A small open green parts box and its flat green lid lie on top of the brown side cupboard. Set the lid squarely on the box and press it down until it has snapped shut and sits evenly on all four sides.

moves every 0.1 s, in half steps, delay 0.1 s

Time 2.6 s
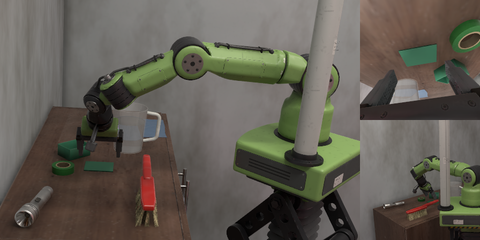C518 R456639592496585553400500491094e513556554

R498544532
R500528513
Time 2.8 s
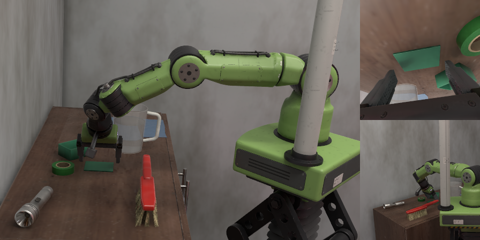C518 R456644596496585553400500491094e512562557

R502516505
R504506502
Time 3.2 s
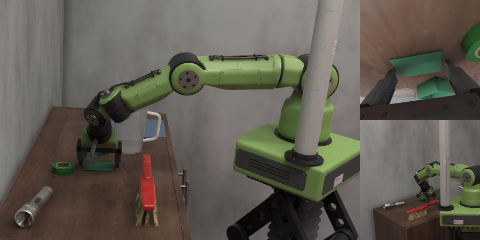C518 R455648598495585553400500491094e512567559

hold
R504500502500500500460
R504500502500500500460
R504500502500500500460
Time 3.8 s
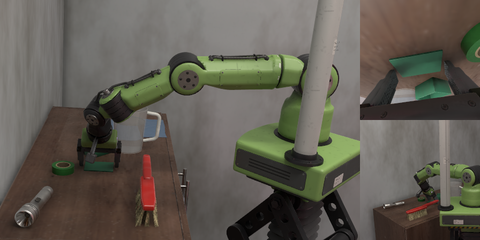C518 R455648598495585553400500491091e512567559

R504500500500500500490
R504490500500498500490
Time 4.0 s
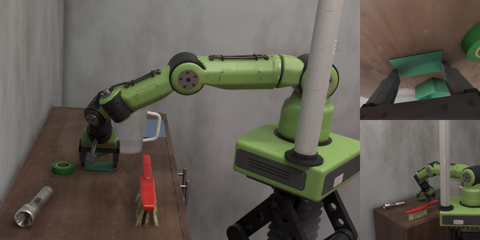C518 R455648598495585553400500491082e512567559

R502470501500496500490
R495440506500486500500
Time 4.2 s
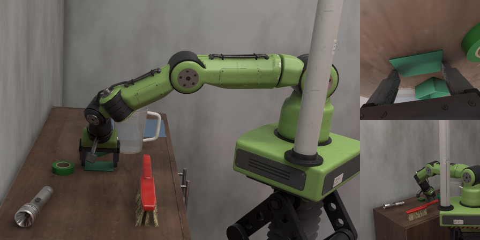C518 R455647598495585553401500490082e512566559

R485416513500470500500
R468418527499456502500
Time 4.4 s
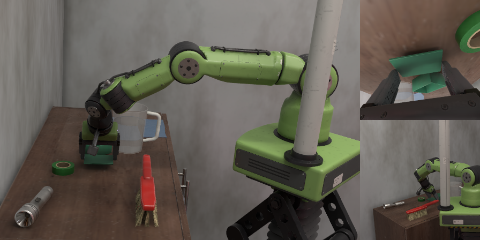C518 R454641599491585552401500484082e512560559

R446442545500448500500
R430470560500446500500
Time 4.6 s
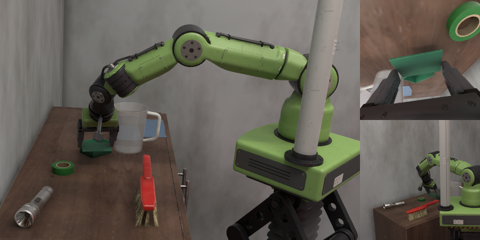C518 R450633602482585550406500467082e513550562

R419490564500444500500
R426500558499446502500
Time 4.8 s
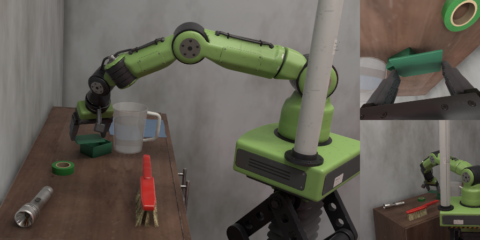C518 R442631608474585546414501449082e513549567

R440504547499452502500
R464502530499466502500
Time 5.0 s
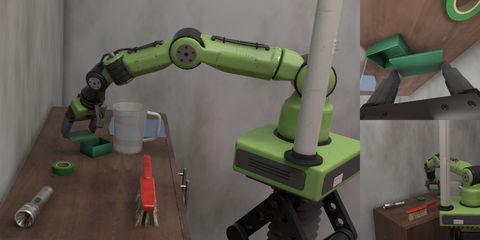C518 R434631614466585540425501434082e512554574

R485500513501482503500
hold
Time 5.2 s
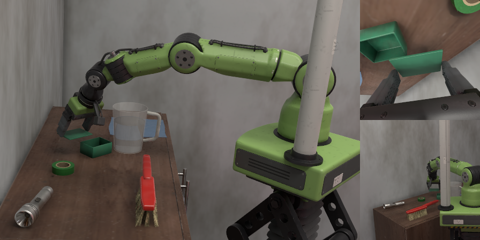C518 R431632617461585536432500426082e513558579

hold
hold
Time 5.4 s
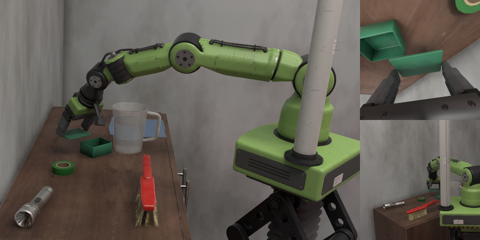C518 R431632617460585536433500426082e513558579

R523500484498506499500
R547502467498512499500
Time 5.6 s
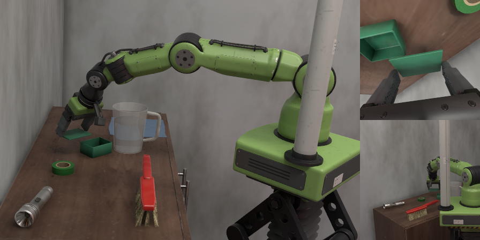C518 R431632617460585536433500426082e513558579

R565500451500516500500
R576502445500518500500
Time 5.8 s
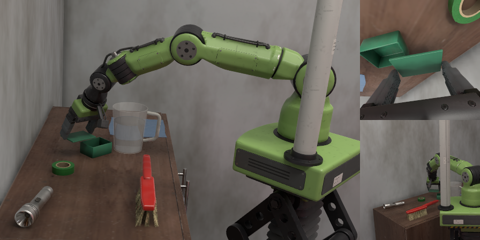C518 R436633612462585537429499429082e513552576

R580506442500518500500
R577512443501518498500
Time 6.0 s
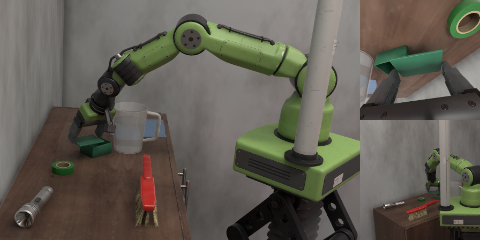C518 R444633606464585539425499434082e514544572

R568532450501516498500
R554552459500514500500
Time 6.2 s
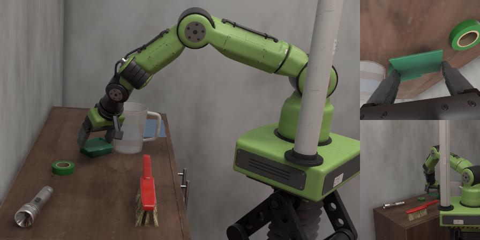C518 R452635601467585542421500438082e515540567

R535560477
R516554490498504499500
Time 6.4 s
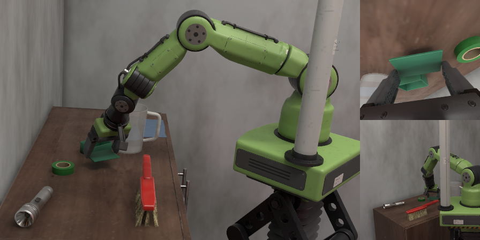C518 R457641597469585543419499442082e515541564

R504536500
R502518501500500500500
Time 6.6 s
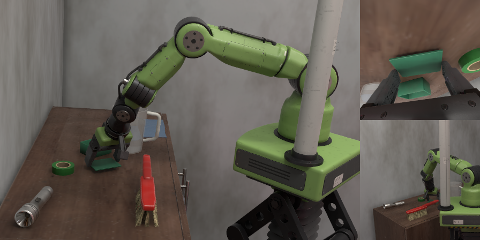C518 R457645596469585543418500443082e514545563

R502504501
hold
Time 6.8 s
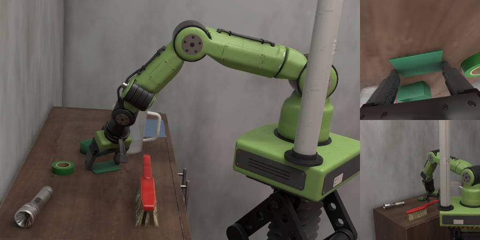C518 R457648596470585543418500443082e514547563

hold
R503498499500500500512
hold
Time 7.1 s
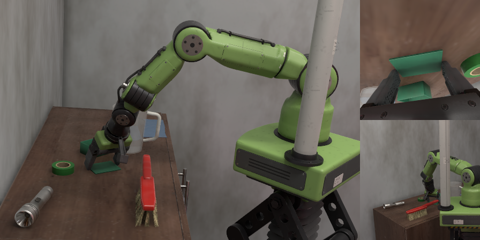C518 R457648596470585543418500443082e514547563

hold
hold
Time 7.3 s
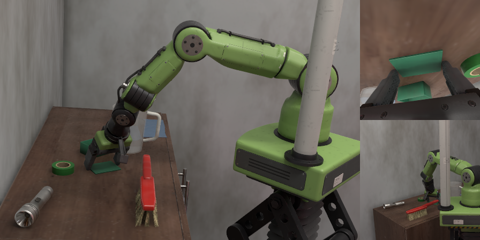C518 R457648596469585543418500442091e514547563

hold
hold
R504486502
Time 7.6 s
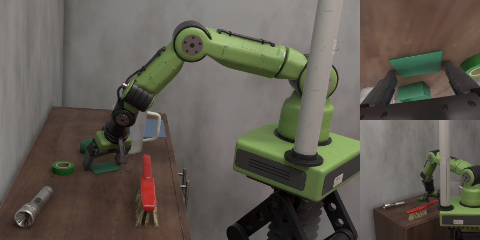C518 R457648596470585543418500442094e514547563

R504462502500496500500
R492438507499490502500
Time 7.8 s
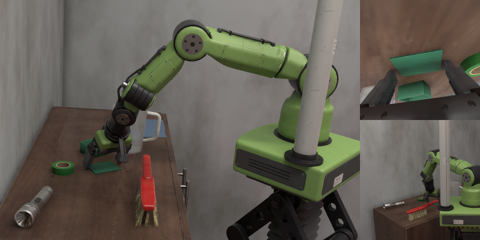C518 R457647596470585543418500442094e514547563

R479426521500486500500
R462438540500480500500
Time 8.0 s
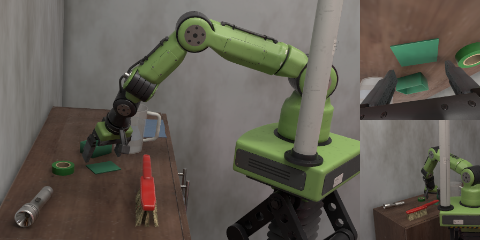C518 R456640597467585542421499439094e515541564

R443464555500478500500
R441488561500478500500
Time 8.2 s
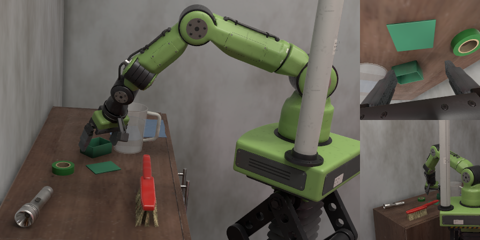C518 R451634602465585539426500433094e516538567

R450498551500480500500
R467500533499484502500
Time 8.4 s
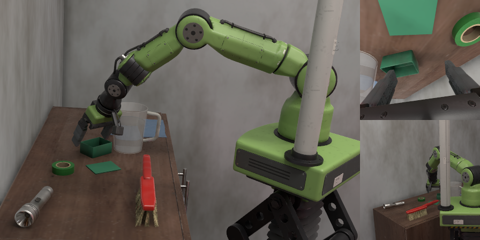C518 R445634608462585537431500428094e515541572

R486498516
hold
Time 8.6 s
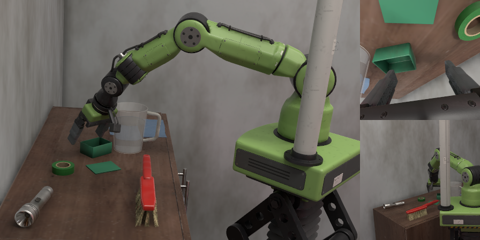C518 R442634611460585534435500424094e515544575

hold
R503498499
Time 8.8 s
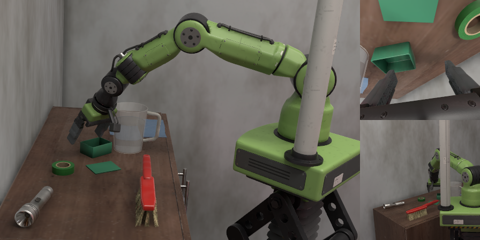C518 R441634611460585534435500424094e515544576

R500508504500500500460
R497528512500500500460
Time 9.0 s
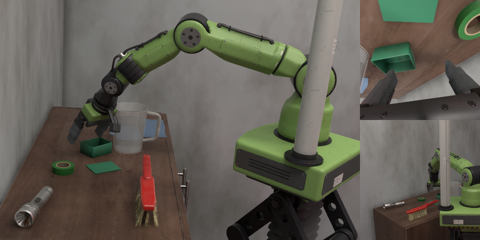C518 R441634611460585534435500424094e515544576

R495544515500502500460
R496546514
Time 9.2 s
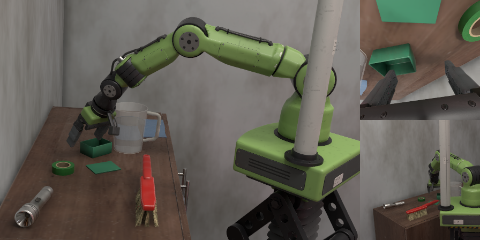C518 R441638613460585534435500424085e514547577

R494534504502500501460
R492518494501498503472
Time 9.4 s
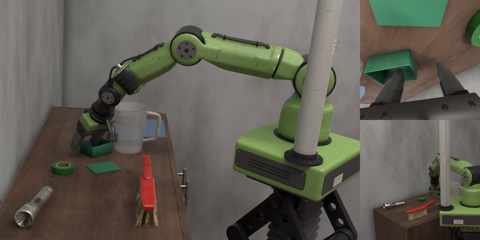C518 R440643614461585535434500425057e513552578

R487506481
R482500472500500500500
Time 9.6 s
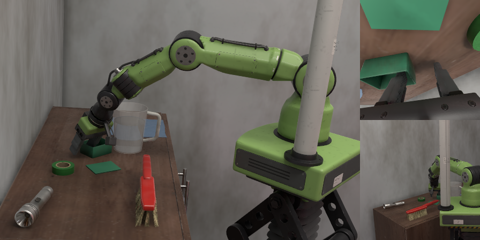C518 R439645613460585535435500424054e513556578

R478498466
R476496462
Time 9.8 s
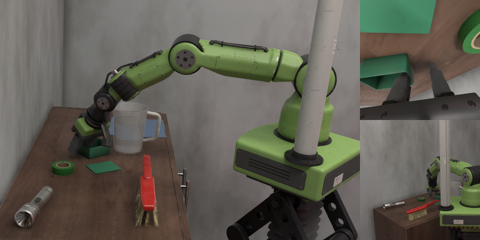C518 R436645610460585535435500424036e512558576

R477496465
R480496471
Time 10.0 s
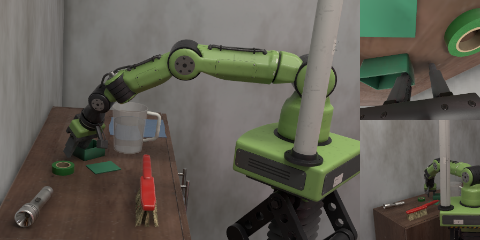C518 R433645605460585535435500424036e512561574

R488498479
hold
